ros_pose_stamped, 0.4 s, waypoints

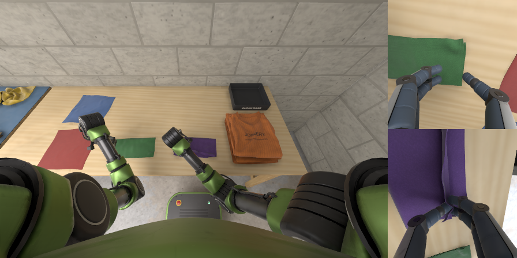R 414 93 25, -15 0 -99, -99 3 15, 0, tips 0 -8 144, 12 1 145, -12 0 146. L 427 502 78, 0 -7 -100, -4 100 -7, 39, tips 0 28 146, 12 -28 147, -12 -27 147. Base. Head 0 58. Camera 102 2 771, 53 0 -85, 0 -100 0
right_pose: {position: {x: 0.4136, y: 0.0933, z: 0.0248}, orientation: {x: 0.693, y: -0.717, z: -0.052, w: 0.055}}
right_gripper: {position: 0.0000}
right_thumb: {thumb_x: 0.0000, thumb_y: -0.0083, thumb_z: 0.1440}
right_index: {index_x: 0.0115, index_y: 0.0007, index_z: 0.1454}
right_middle: {middle_x: -0.0115, middle_y: -0.0002, middle_z: 0.1457}
left_pose: {position: {x: 0.4265, y: 0.5018, z: 0.0775}, orientation: {x: -0.019, y: 0.999, z: -0.036, w: 0.001}}
left_gripper: {position: 0.0386}
left_thumb: {thumb_x: 0.0000, thumb_y: 0.0282, thumb_z: 0.1458}
left_index: {index_x: 0.0115, index_y: -0.0277, index_z: 0.1469}
left_middle: {middle_x: -0.0115, middle_y: -0.0274, middle_z: 0.1472}
base: {forward: 0.0000, left: 0.0000, turn_left: 0.000}
head: {pan: 0.000, tilt: 1.011}

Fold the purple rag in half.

right_pose: {position: {x: 0.4017, y: 0.0947, z: 0.0253}, orientation: {x: 0.696, y: -0.717, z: 0.032, w: -0.033}}
right_thumb: {thumb_x: 0.0000, thumb_y: 0.0140, thumb_z: 0.1313}
right_index: {index_x: 0.0115, index_y: -0.0152, index_z: 0.1365}
right_middle: {middle_x: -0.0115, middle_y: -0.0173, middle_z: 0.1357}
left_pose: {position: {x: 0.4262, y: 0.5016, z: 0.0779}, orientation: {x: -0.019, y: 0.999, z: -0.036, w: 0.001}}
left_gripper: {position: 0.0384}
left_thumb: {thumb_x: 0.0000, thumb_y: 0.0275, thumb_z: 0.1457}
left_index: {index_x: 0.0115, index_y: -0.0278, index_z: 0.1469}
left_middle: {middle_x: -0.0115, middle_y: -0.0266, middle_z: 0.1471}
base: {forward: 0.0000, left: 0.0003, turn_left: 0.000}
